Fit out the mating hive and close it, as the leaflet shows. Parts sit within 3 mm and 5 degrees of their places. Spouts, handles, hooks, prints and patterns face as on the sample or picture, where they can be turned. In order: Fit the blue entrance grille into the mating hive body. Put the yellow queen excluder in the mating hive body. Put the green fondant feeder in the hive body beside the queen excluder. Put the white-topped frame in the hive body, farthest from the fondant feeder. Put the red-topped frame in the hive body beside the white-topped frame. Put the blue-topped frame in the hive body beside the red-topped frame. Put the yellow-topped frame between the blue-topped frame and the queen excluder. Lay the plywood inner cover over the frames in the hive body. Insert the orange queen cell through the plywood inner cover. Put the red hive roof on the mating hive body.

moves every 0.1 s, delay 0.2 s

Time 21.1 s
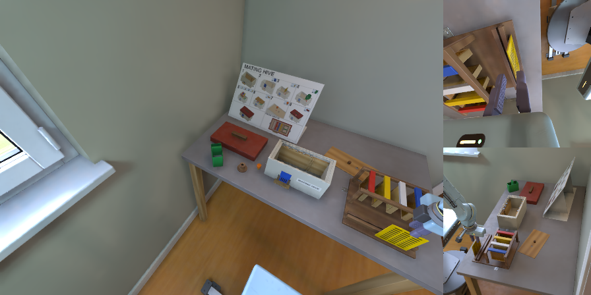C545 R636637301501600499447500415019e595529259

R501510501
R501506500
R500503500
hold
hold
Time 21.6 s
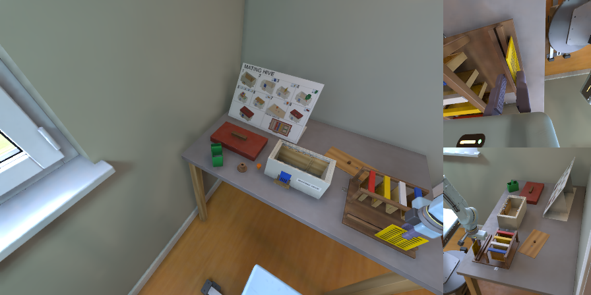C545 R636643302500600499447499415019e598531262

R500499500501500500481
hold
hold
hold
hold
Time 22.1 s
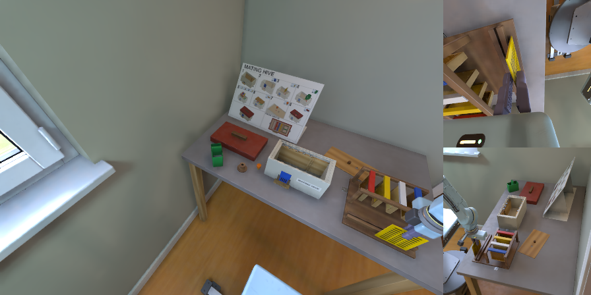C545 R636643302500600500447500415003e598531262

hold
hold
hold
R500490500500503500500
R499478502500507500500
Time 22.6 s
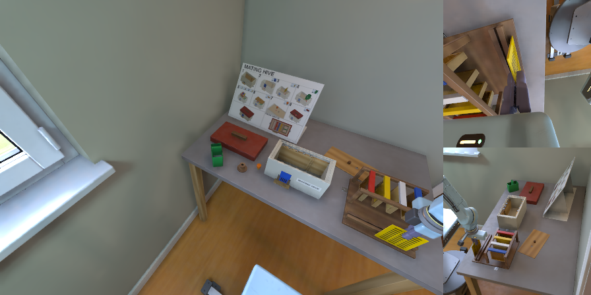C545 R636643302500600500447500415001e598531261

R495466507500512500500
R490462513499516500500
R485467518500520500500
R481478523500522500500
R477486530500523501500
